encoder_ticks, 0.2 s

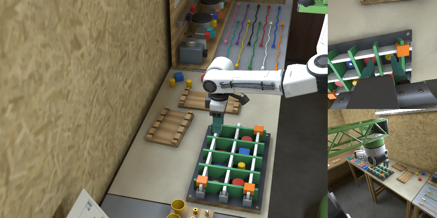R joints -90 77 103 96 -76 -78 -9, 678 286 105, 0 0 -100, 2 -100 0, 42. Torso joints 553. Base. Camera 474 1520 1081, 25 -77 -59, -96 -28 -4
1021,2929,3223,3138,1187,1156,1940,42,553,0,0,2048

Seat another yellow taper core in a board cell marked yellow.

1092,2911,3215,3152,1206,1143,1855,42,552,0,0,2048
